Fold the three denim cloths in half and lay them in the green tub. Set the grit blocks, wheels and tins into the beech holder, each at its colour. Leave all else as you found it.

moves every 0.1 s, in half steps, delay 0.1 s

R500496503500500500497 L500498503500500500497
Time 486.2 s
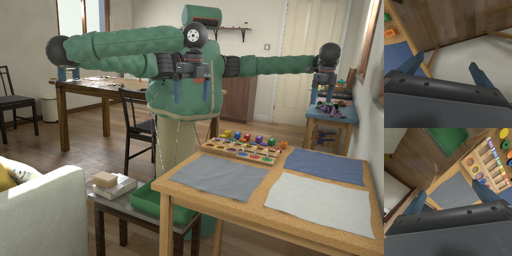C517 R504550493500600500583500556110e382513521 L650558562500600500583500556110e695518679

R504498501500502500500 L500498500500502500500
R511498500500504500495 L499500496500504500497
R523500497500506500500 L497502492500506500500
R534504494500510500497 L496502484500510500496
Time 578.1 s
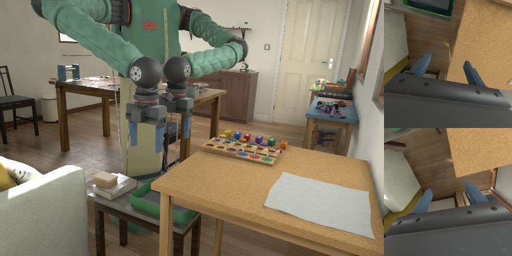C517 R473577443500600500588500452079e378471514 L491577478500600500588500452080e552503589

B507507500
R500496503 B509508500
B510509500
B512510500
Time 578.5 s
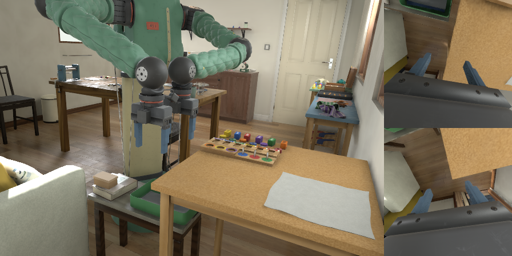C517 R477577442500600501588500452079e382471513 L496577476500600500588500452080e556504588

B513512500
B515513500
B516513500
B517514500
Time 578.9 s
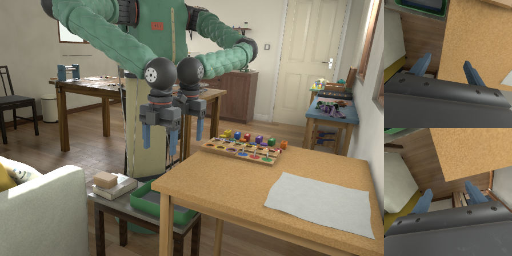C517 R484577439500600501588500452079e388471511 L502577474500600500588500452080e562504585

B518516501
B519517501
B520518500
B521518500
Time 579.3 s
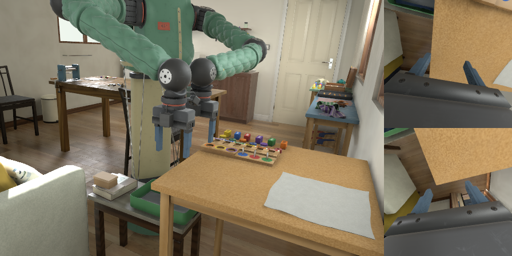C517 R493577435500600501588500452079e398471507 L512577470500600500588500452080e572504582

B521519500
B523520500
B523520500
B524521501
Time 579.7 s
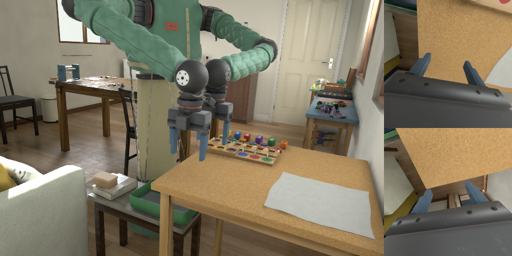C517 R504577431500600501588500452079e409471503 L523577466500600500588500452080e582504577

B525522501
B526522500
B525522500
B525523500
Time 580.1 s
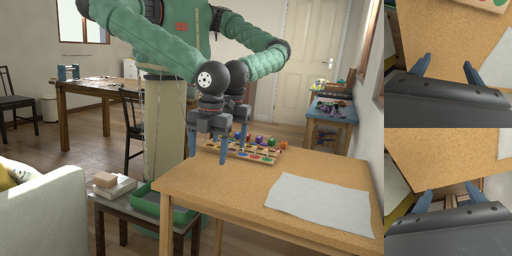C517 R518577426500600501588500452079e421471498 L536577461500600500588500452080e595503573

B525523500
B526522500
B526522501
B526523501
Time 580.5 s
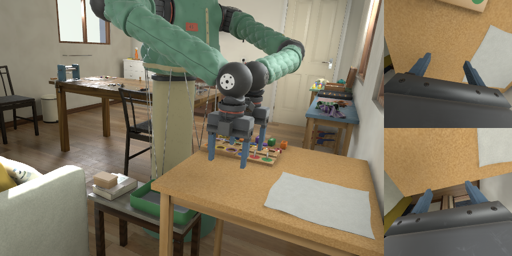C517 R531577422500600500588500452079e434471493 L550577456500600500588500452080e608503568

B525523500
B525522500
B525521500
B525521500
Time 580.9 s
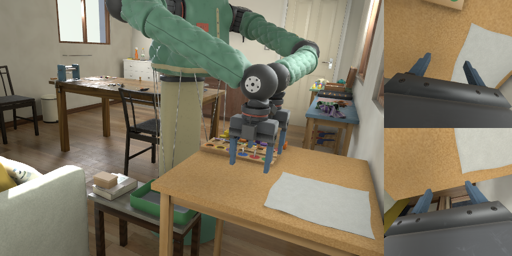C517 R544577417500600501588500452079e448471488 L563577451500600500588500452080e622504563

B524521500
B523520500
B522520500
B522519500
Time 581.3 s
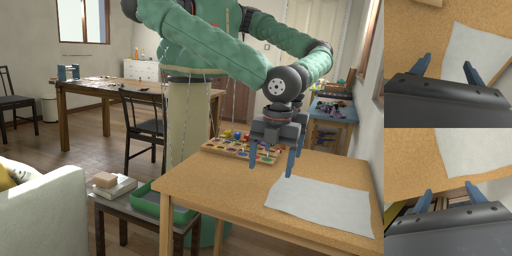C517 R556577412500600501588500452079e460471484 L575577447500600500588500452080e634504559

B521518501
B520517501
B519517500
B518516500
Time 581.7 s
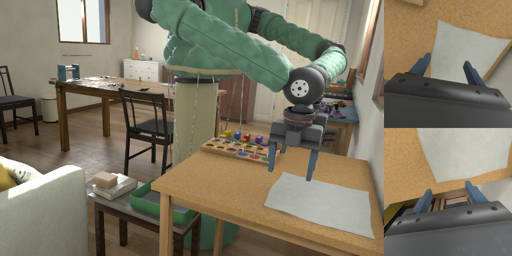C517 R567577408500600501588500452079e471471479 L586577443500600500588500453080e645503555

B516515500
B515513500
B514512500
B513511500
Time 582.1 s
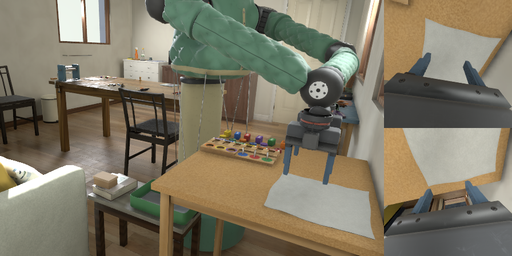C517 R576577405500600501588500452079e480471476 L594577440500600500588500453080e654503551

B511510500
B509508500
B508507500
B507506500
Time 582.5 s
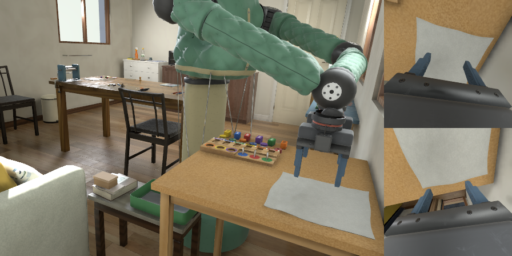C517 R581577403500600501588500452079e486471474 L600577438500600500588500453080e660503549

B506505500
B504504500
B502502500
hold
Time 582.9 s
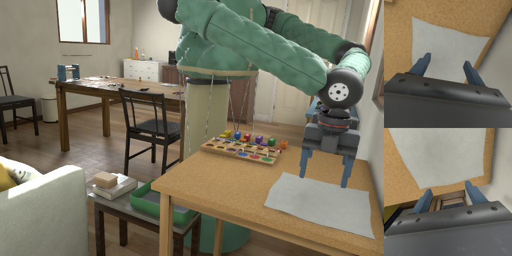C517 R584577402500600501588500452079e489471473 L603577437500600500588500453080e663503548

hold
hold
hold
hold
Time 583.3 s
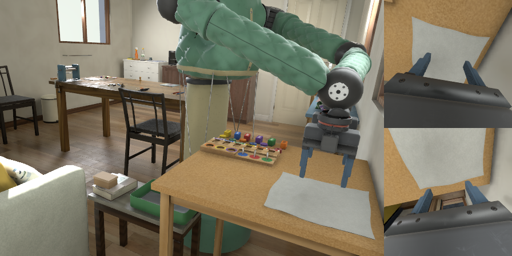C517 R584577402500600501588500452079e489471473 L603577437500600500588500453080e663503548

R501500504 L501500504
R499502504 L501502504
R497508503 L499508504
R497514503 L499514501
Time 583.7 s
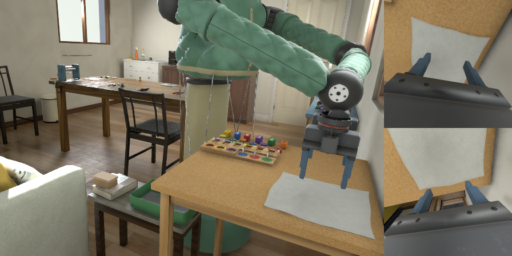C517 R584578402500600501588500452079e489472473 L603578437500600500588500453080e663504548

R497522503 L497524503
R499526501 L499528501500502500500
R499530501 L497530503
R497532503 L499530501
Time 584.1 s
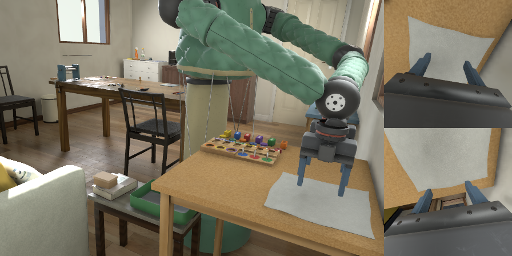C517 R583584402500600501588500452079e490474473 L602584437500600500588500452080e661506548

R497534503497502500500 L497534503
R497532503 L497536503
R497534503 L499536501
R497534503 L499532501
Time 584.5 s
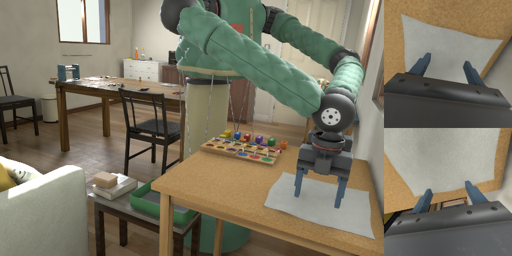C517 R583591402500600500587500452079e491479473 L602591436500600501588500452080e658510548

R500532503 L499530501e460516492
R500528503 L500530503e462516493
R500522503 L500522503e465514493
R500518503 L500518506e466512492
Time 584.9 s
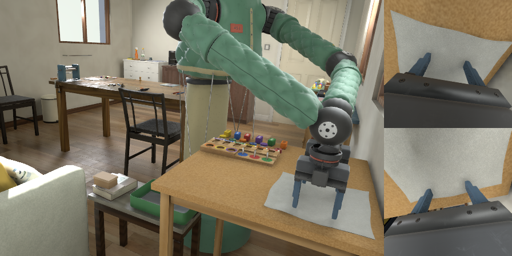C517 R583599402500600500588500452079e494483474 L602599436500600500588500452080e656513548

R500510503 L500510503e467510493
R500504503 L501506501
R500504503
hold
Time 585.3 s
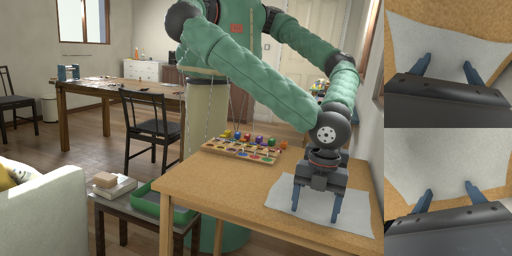C517 R582601402500600500588500452079e495485474 L601601436500600500588500452080e654514548

hold
R500504503500500500495 L501504501500500500495
hold
hold
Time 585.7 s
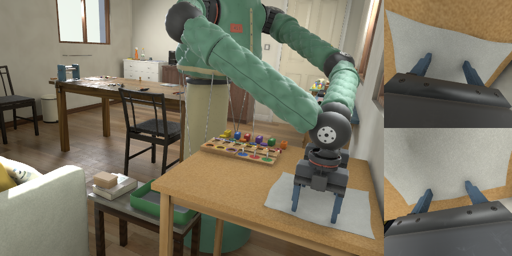C517 R583601402500600500588500452076e495485474 L601601436500600500588500452076e654514548

hold
R499502504500500500495 L500504503499500501495
hold
hold
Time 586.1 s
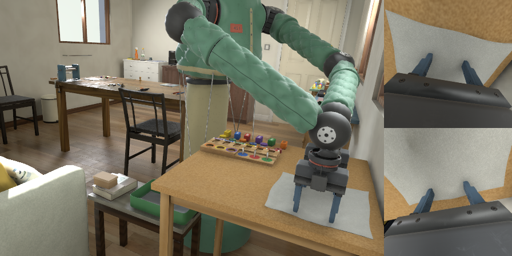C517 R582601402500600500587500452072e495485474 L601601436500600500588500452072e654514548

L500504503500500500500
R500504503500500500495 L500504503500500500495
hold
hold
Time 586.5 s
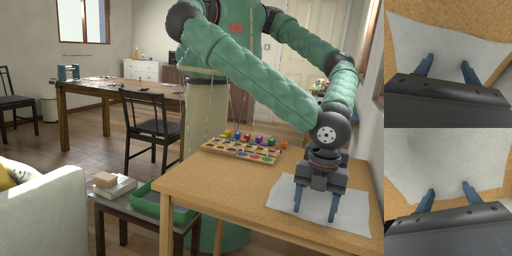C517 R582601402500600500587500452068e495485474 L601601436500600500588500452068e654514548

hold
R500504503500500500495 L501504504500500500495
hold
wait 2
R499504504500500500494 L503504503500500500494
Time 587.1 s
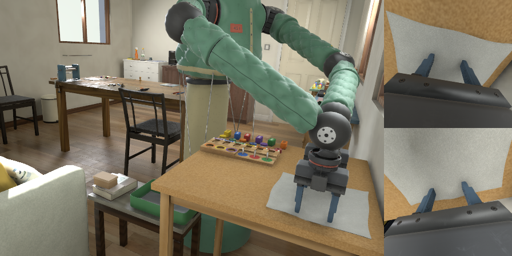C517 R582601402500600500587500452064e495485474 L601601436500600500588500452064e654514548

hold
hold
hold
R500504503500500500496 L501504504500500500496
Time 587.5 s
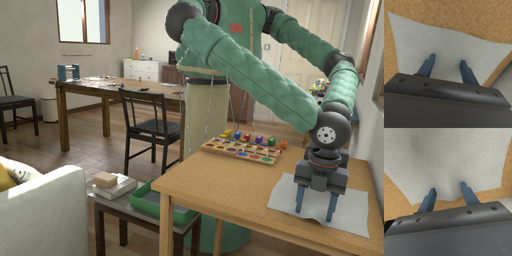C517 R582601402500600500587500452059e495485474 L601601436500600500588500452059e654514548

hold
hold
hold
R500504503500500500494 L501504504500500500494
hold
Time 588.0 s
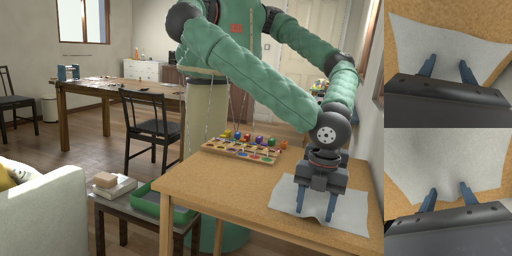C517 R582601402500600500587500451052e495485474 L601601436500600500588500452052e654515548

hold
hold
R499504504500500500495 L503504503500500500495
hold
hold
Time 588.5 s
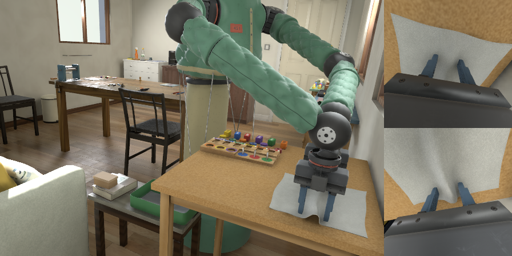C517 R582601402500600500587500451047e495485474 L601601436500600500587500452048e654515548

hold
R501504504500500500495 L501504504500500500495
hold
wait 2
R499504504500500500495 L501504504500500500495
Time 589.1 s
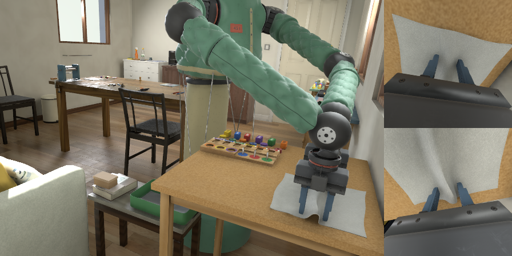C517 R582601402500600500587500451044e495485474 L601601436500600500587500451044e654515548

hold
hold
hold
R501504504500498500495 L503504503500500500494
hold
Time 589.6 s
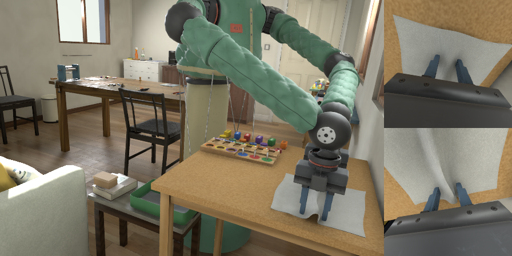C517 R582601402500600500587500451040e495485474 L601601436500600500587500451040e654515548

hold
hold
R500504503500500500495 L501504504500500500496
hold
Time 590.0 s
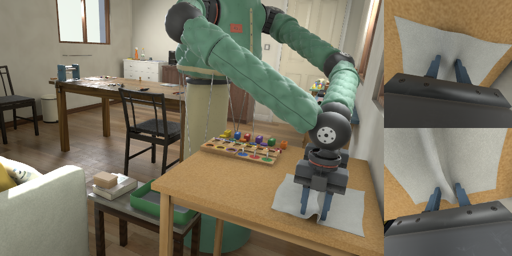C517 R582601402500600500588500452032e495485474 L601601436500600500587500451033e654515548

hold
hold
R499504504500500500495 L501504504500500500494
hold
hold
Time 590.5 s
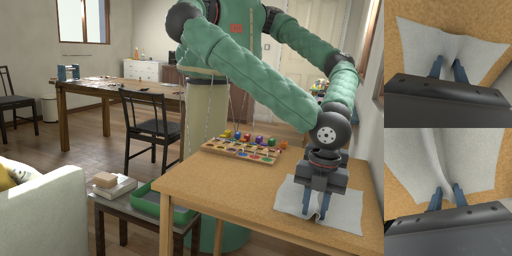C517 R582601402500600500588500452028e495485474 L601601436500600500587500451028e654515548

hold
R500504503500500500495 L503504503500500500495
hold
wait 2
R499504504500500500494 L501504504500500500495
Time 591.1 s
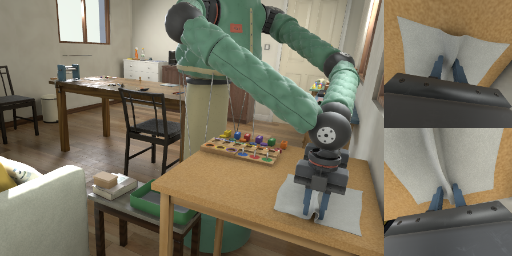C517 R582601402500600500587500452024e495485474 L601601436500600500587500451024e654515548

hold
hold
hold
R501504504499500501495 L501504504500498500494
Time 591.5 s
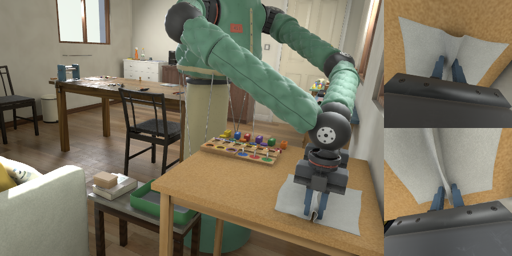C517 R582601402500600500587500452019e495485474 L601601436500600500587500451020e654515548

hold
L503504503500500500500
hold
R499502504500500500496 L501504504500500500495
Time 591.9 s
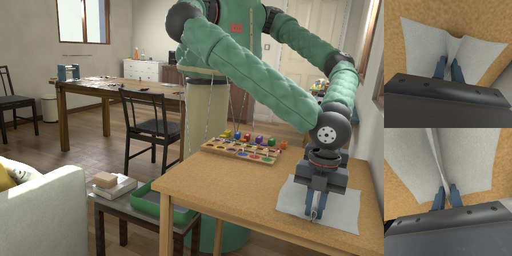C517 R582601402500600500587500451015e495485474 L601601436500600500587500451016e654515548

hold
hold
hold
R501504504500500500496 L503504503500500500497
L503504503500500500497
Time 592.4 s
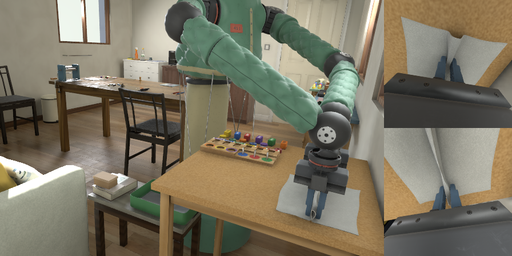C517 R582601402500600500587500452012e495485474 L601601436500600500587500452012e654515548

hold
hold
L501504504500500500495
hold
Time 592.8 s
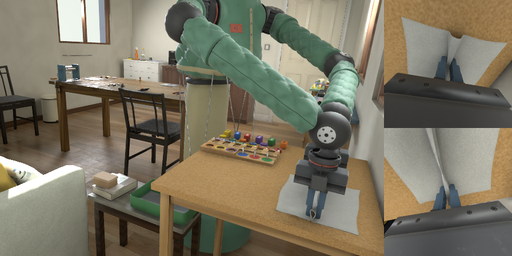C517 R582601402500600499587500451011e495485474 L601601436500600500587500451010e654515548

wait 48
R500502503500500500495
hold
hold
hold
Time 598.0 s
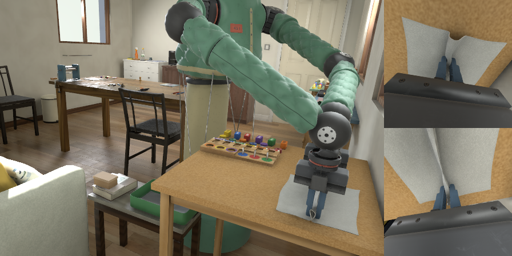C517 R582601402500600500587500451010e495485474 L601601436500600500587500451010e654515548

hold
hold
L504500504
R501498504
L501498504
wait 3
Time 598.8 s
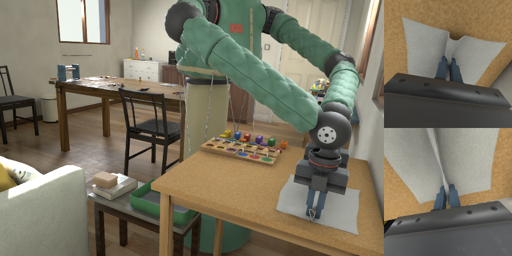C517 R582601402500600500587500451010e495485474 L601601436500600500587500451009e654515549

hold
R500496503 L501496504
R500494503 L501494504
R500488503 L501488504
R500482503 L501482504
R500474503 L500476503
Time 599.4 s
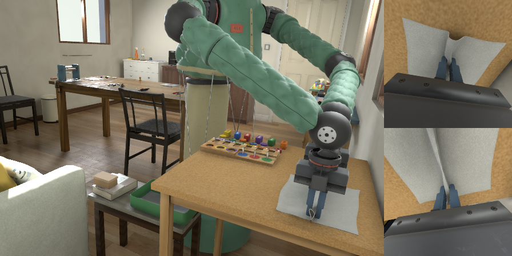C517 R582600402500600500587500451010e494485474 L601600436500600500587500451009e655514549

R500472506 L500472503
R500466503e517498500 L500468503
R500464503e517494500 L500464503
R501460501 L500462503
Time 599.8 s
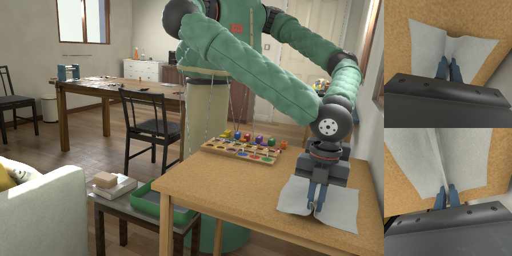C517 R582595402500600500587500451010e493481474 L602595436500600500587500451009e657512549

R500460503 L501460501
R500456503 L500458503
R500456503 L500454503e487480487
R500454503 L503454503
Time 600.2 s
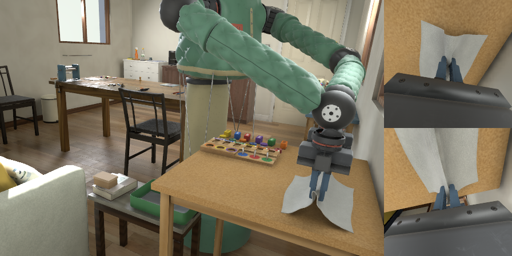C517 R582588402500600500587500451010e491476473 L601587436500600500587500451009e659509548

R500452503 L503454503
R500454503 L500456503
R500454503 L499454501
R500454503 L499454501
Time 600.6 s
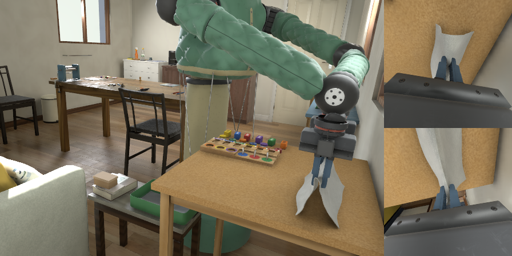C517 R582579402500600500587500451010e488472473 L602579436500600500587500451009e661504548

R500454503 L499454504
R501456504 L501456504
R501456504 L503456503
R500460503 L501460501e484482487
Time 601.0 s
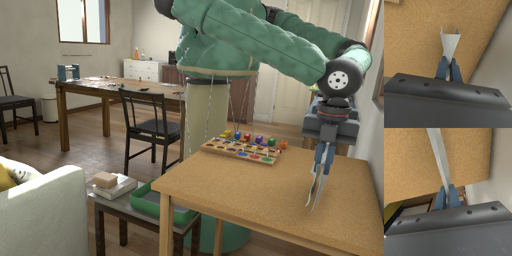C517 R582570402500600500587500451010e486468473 L601570436500600500587500451009e663501547

R499464501 L500464503
R500466503 L500468503
R500468503e521498498 L500470503e480502492
R501474504e523500497 L500474503e480494489
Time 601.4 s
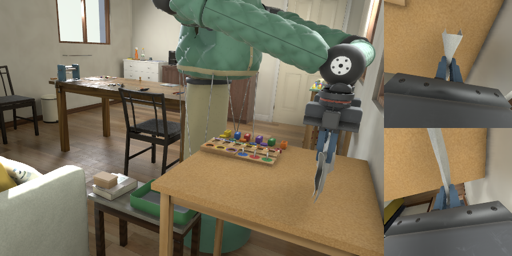C517 R582563402500600500587500451010e484464473 L601563436500600500587500451009e665497547

R501480504e523504497 L501480504
R501486504 L503484503
R501488501 L500490503
hold
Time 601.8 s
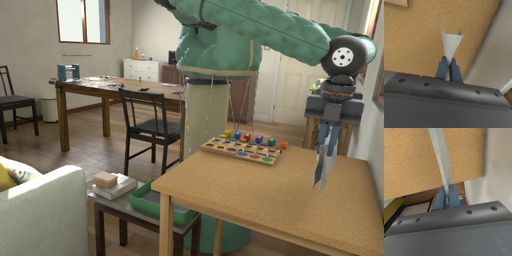C517 R582560402500600500587500451010e484462473 L601559436500600500587500451009e665495546

R500494503
hold
hold
hold
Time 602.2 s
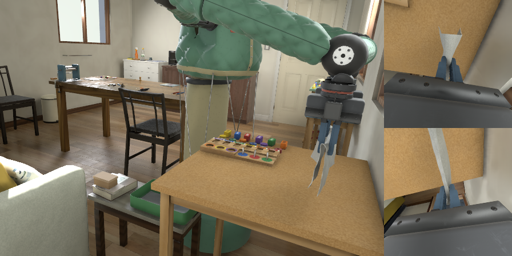C517 R582559402500600500587500451010e484461473 L601559436500600500587500451009e665495546

hold
R503496503
hold
hold
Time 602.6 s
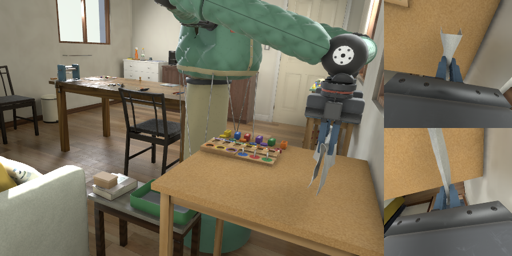C517 R582559402500600500587500451010e484461473 L601559436500600500587500451009e665495546

hold
hold
hold
hold
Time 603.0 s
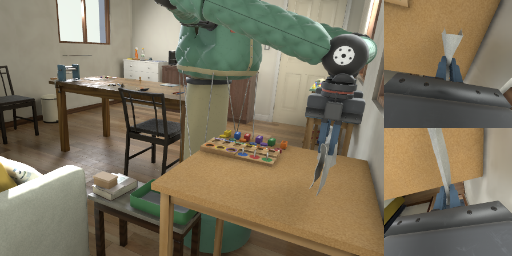C517 R583559402500600500587500451010e484462473 L601559436500600500587500451009e665495546

hold
hold
B496497500
B490491500
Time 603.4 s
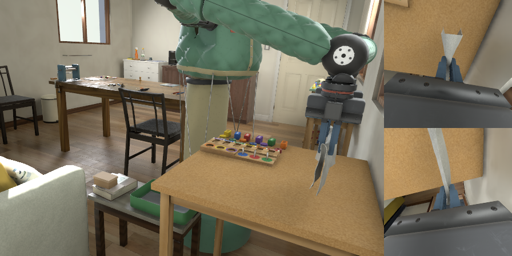C517 R583559402500600500587500451010e484462473 L601559436500600500587500451009e665495546

B483485500
B476479500
B470474500
B464468500
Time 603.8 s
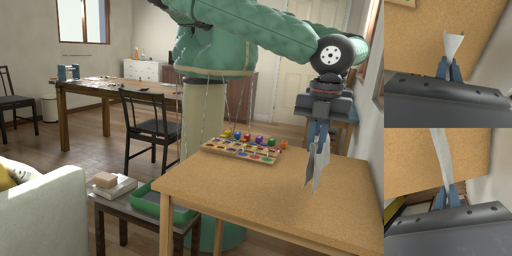C517 R575559405500600500587500451010e475461476 L594559439500600500587500451009e657494549

B460465500
B454461500
B449457500
B447455500
